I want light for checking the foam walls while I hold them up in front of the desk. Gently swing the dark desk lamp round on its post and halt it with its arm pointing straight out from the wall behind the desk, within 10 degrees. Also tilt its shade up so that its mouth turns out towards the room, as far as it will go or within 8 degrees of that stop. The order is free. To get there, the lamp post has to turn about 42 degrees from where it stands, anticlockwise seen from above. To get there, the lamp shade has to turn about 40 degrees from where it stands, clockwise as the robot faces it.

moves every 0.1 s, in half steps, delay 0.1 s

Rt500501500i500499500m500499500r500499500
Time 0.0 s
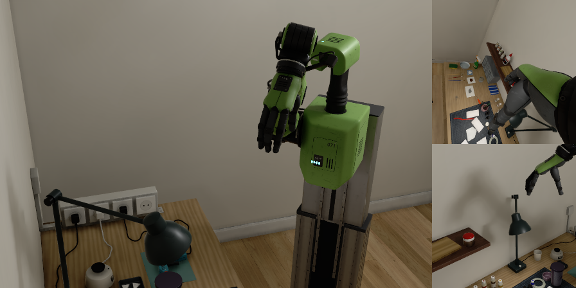C527 R540638536500600500454500411096t515488623i521606624m504606625r487607622e552640611

R483502497498500498500t500509501i500491501m500491500r500491500
R460506493493498497500t500511501i500487501m500488500r500488500
R434512491489498496500t500515501i500486501m500488500r500488500
R419520491487498496500t500513500i500488500m500488500r500488500
R412526495484500499500t500512500i500489500m500488500r500488500
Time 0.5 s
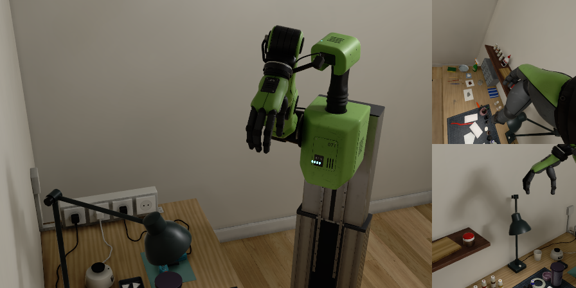C527 R529640535502600493455495411071t515504624i521589626m504592625r488592622e542650605

R411530499480502501500t500513500i500490500m500488500r500488500
R409534503477502506500t500512500i500488500m500488500r500488500
R408538507473504509500t500511500i500489500m500488500r500488500
R407544512471508511500t500501500i500498500m500499500r500494500
R405550516470510515500t501513498i500492499m500496499r500495500
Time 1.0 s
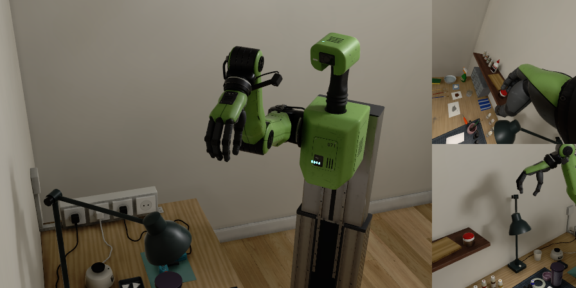C527 R506649535497596472453474416039t515520624i521573626m504575625r488574622e526675599

R406554522468512517500t500503500i500498500m500496500
R411556525469514521500t500501500m500499500
R416558528469514523500t500509498i500493498m500496499
R416562530470516525500t500499500i500501500m500499500
R419566534470516527500i500502500
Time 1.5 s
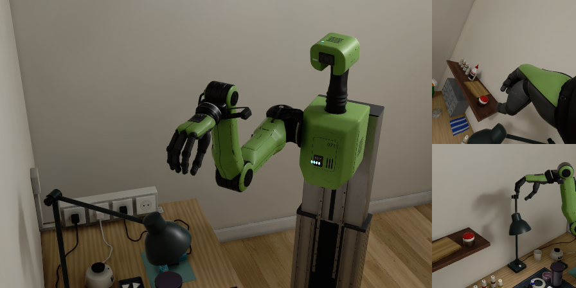C527 R483664540475582449452443433025t515529623i521567624m504571625r488571622e514706603

R423568535472516527500i500504501
R429570536474516529500
R433570536476514528500
R437572533478510528500
R440572530480508528500
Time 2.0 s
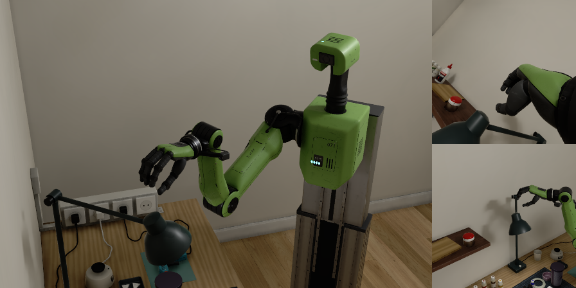C527 R465679548452562438461421452033t515523624i521571625m504571625r488571622e508731617

R446572527484504527500
R449566525486500527500
R455560522488498524500
R460554517489496520500
R473536511492496513500
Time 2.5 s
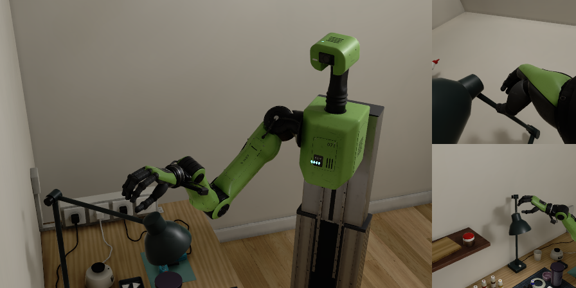C527 R451696554439539431481408464033t515523624i521571625m504571625r488571622e501751646

R488516504497498507500
hold
hold
hold
R500500500
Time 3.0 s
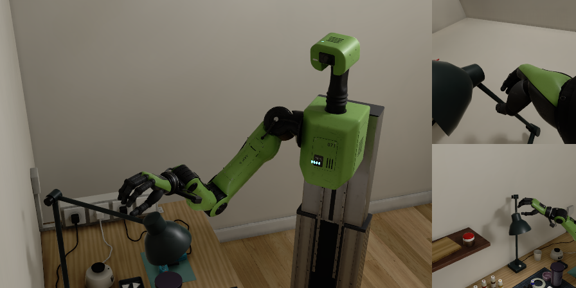C527 R449698555439537430484408465033t515523624i521571625m504571625r488571622e501752649

R497502496498498500500t500504500i500495500m500495500r500495500
R487508484494496503500
R477514471490496504500t500504500i500495500m500495500r500495500
R472516466488494504500t500504500i500495500m500495500r500495500
R475516470485492507500i500495500m500495500r500495500
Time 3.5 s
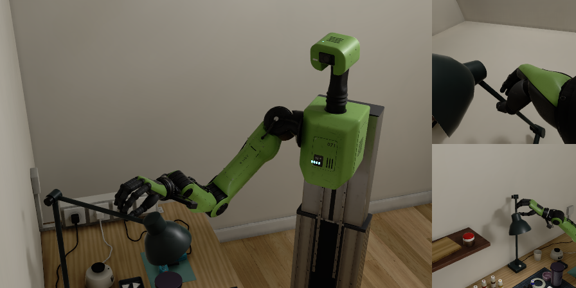C527 R446700551440532427487406469023t515527624i521566625m504566625r488566622e501752647

R480512477481490507500t500503500i500495500m500495500r500494500
R485506482479490508500t500503500i500495500m500495500r500494500
R492502489479488508500t500503500i500495500m500495500r500500499
R497502494477486508500t500504500i500495500m500495500r500502500
R501502504477484506500t500504500i500494500m500495500r500503500
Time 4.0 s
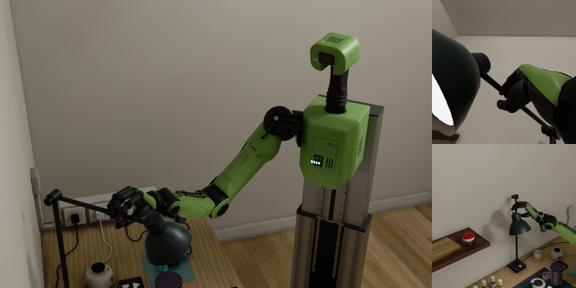C527 R442701545446513417496401487010t516532624i521557626m504557625r488561621e502752645

R505500515477482506500t499504500i500494500m500495500
R509498529479480508500t499504500i500495500m500495500
R512500536479478508500t500504500i500498499m500496500
R511502543481476507500t500504500i500498499
R510504545483474505500t500504500i500498498
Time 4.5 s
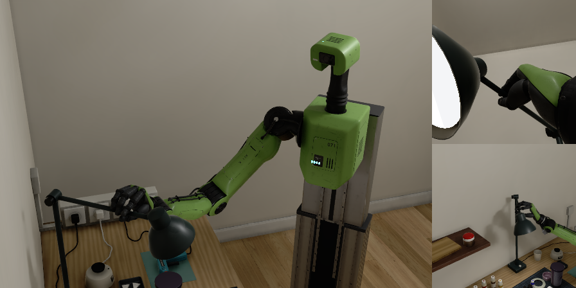C527 R445700551460495408502400505000t515537624i521554627m504551626r488562622e500752649

R508504547487474504500t500503499i500494498m500499499r500499500
R506502550488472502500t501508497i499491497m500498499
R502502550490472502500t502514495i499489496m500496498r500498499
R500502551490472502500t502515494r500498499
R498502549492472501500
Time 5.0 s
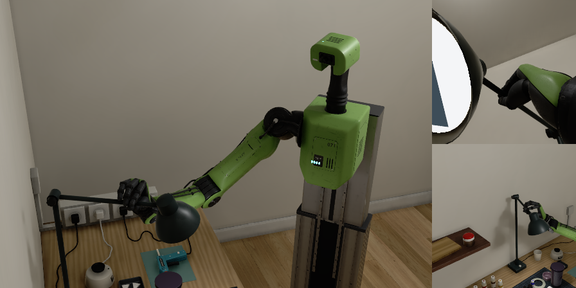C527 R448700563483483403502401517000t515539624i521550626m504548624r488560621e496751660

R496502549496474501500t501513495
R494500550498474500500t501512496
R492500548498476500500
R491500544498478500500
R491500540498482500500
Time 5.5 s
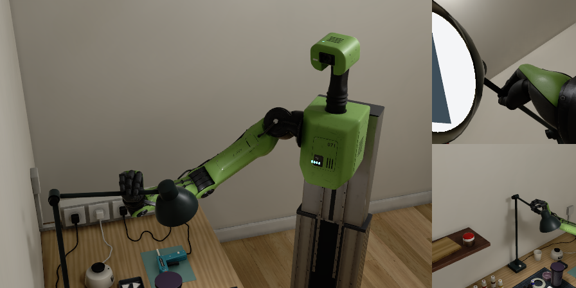C527 R447700577507480402497402520000t515539624i522550626m504547624r488560621e490747669

R491500530496484501500
R493500521496488499500
hold
R498500502
R500500500500500500500
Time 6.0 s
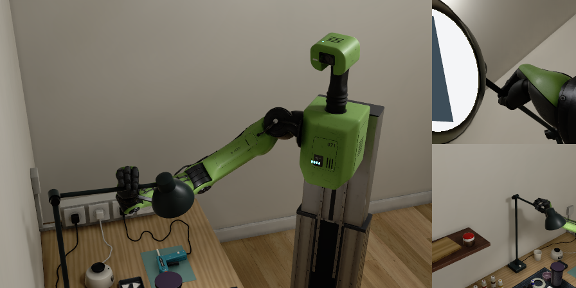C527 R446700581516478404495402521000t515539624i522550625m504547624r488559621e488745670

hold
Rt501509497i499494498
R500500498496498499500t500503499i500498499
R500500498491494497500t500499500i500501500m500501500r500501500
R500500500491492497500t500498500i500502501m500503500r500503500
R498502502491492497500t500497500i500505501m500504500r500504500
R497504507489490498500t500496500i500507501m500506500r500505500
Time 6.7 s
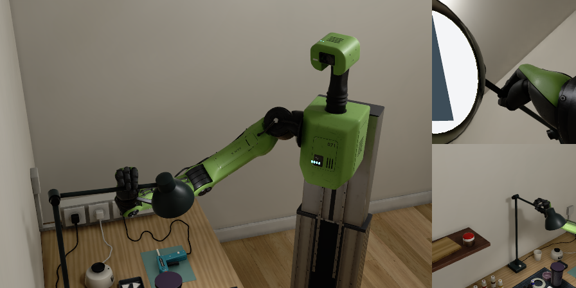C527 R446700581519474406492404525000t515536624i522551626m504549624r488561621e489745667

R496504511490490500500t500486500i501518500m500515501r500511501
R493508521492488499500t500479500i500529497m500519501r500517501
R489510532494488501500t500481500i499525497m500522501r500515501
R483516545498486500500t500490500i499514498m500515501r500511500
R484520549500486500500t500498501i499503501m500509501r500503500
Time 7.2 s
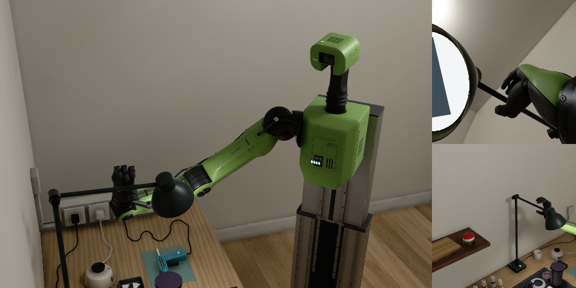C527 R445702587529467410489406531045t515516624i521579624m504572625r487580622e488743663

R490530538500486498500t500501500i500499501r500498500
R501536518499486494500t500501500
R514544500498484488500i500499500
R522546486498482486500
R531548479495482485500
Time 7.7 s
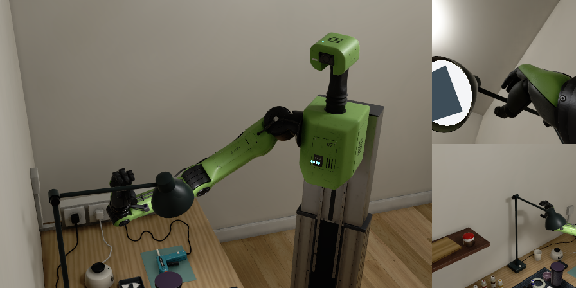C527 R445711593538464415480407530047t515516624i521579625m504578626r488579622e488742662

R534546474495482485500
R538544473495482485500
R542538473496480487500
R545532476496480488500
R542524483496482490500
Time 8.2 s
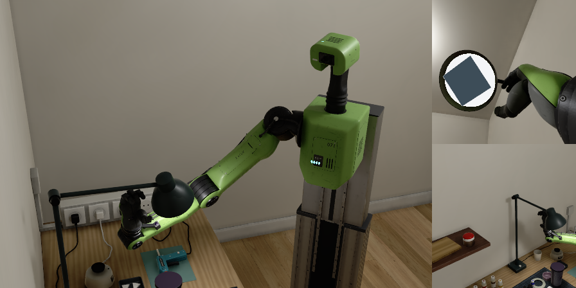C527 R454721587547455424463412529047t515516624i521579625m504578626r488579622e494748654

R525512492
R510502498498496498500
hold
R500500500500500500500
R502502500502500500500
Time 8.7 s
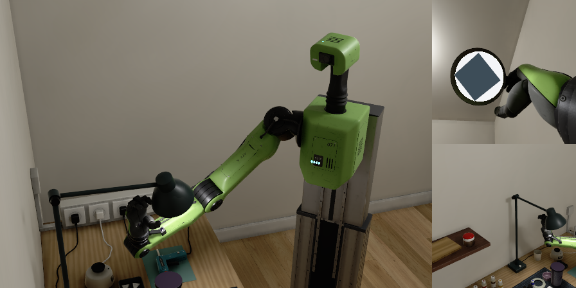C527 R459723585550452428458414528047t515516624i521579625m504578626r488579622e497750651

R505510503502494498500
R509518507503490495500
R516520510503488495500
R520514513504488499500
R524512512504490501500
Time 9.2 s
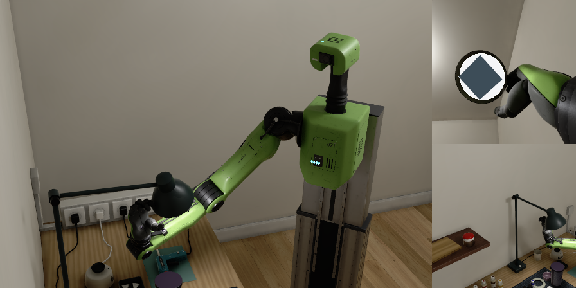C527 R462727587554453431454414522047t515516624i521579625m504578626r488579622e499753654

R524510510504494501500
R524512510507498503500
R526510510509502505500i501498500
R526508512509502507500
R527506514509502507500i501497500
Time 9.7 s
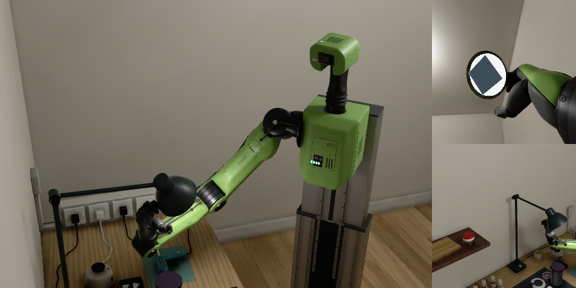C527 R467730589557459429456412516048t515516624i520580625m504578626r488579622e501757663

R527504514509500507500
R527504514509500505500i501497500
R522502512509498505500
R516498510509500503500
R509498505
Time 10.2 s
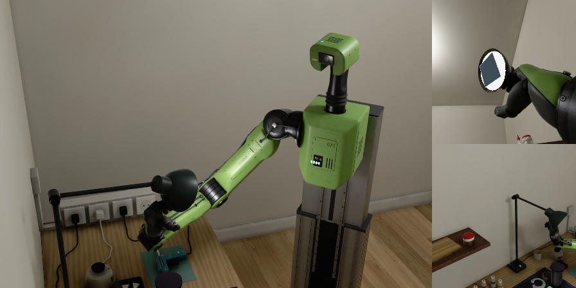C527 R472732592559467426459409508047t515516624i521577625m504578626r488579622e502760673

hold
hold
Ri501500500
R500498500t500495500i501505501m500505500r500504500
R489498498504502497500t500492500i501510500m500508499r500507500
R479500495507504495500t500493500i501511500m500507500
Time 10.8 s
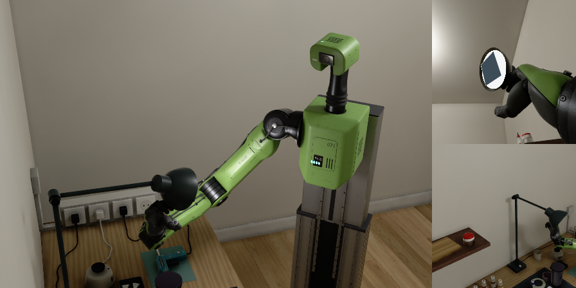C527 R472732592559468426459409507051t515513624i521579626m504580626r487581622e502760673

R468502493511506494500i500506500
R464504490511508492500i499501500
R462506488512508490500i499498500
R462506488512508490500
R462506490512508490500
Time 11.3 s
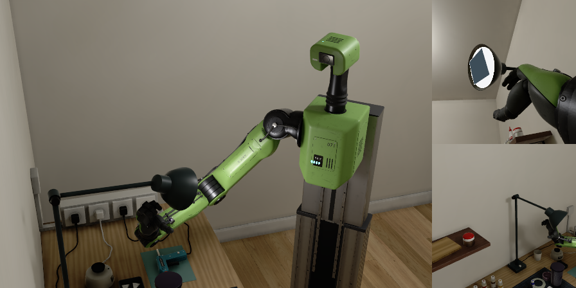C527 R464733590552471420453412501063t515508624i521586626m504586626r487586622e499757673

R462506490512508490500
R462506490511508490500
R462504490511508490500
R466504490511508490500
R472504492509506492500
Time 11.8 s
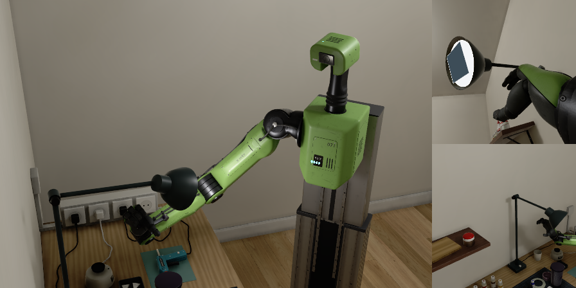C527 R454734587544475414445417496063t515508624i521586626m504586626r487586622e497756673

R485504494505504495500
hold
hold
hold
hold
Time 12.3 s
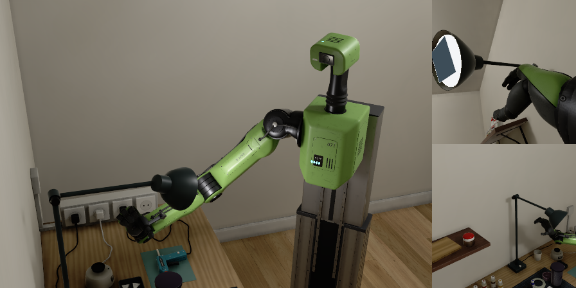C527 R451735586541477412442419495063t515508624i521586626m504586626r487586622e497755673

hold
hold
hold
hold
hold
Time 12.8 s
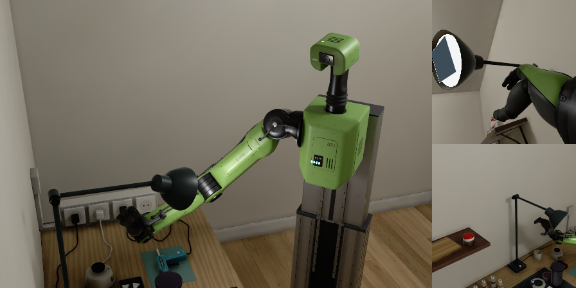C527 R451735586541477412442419495063t515508624i521586626m504586626r487586622e497755673

done
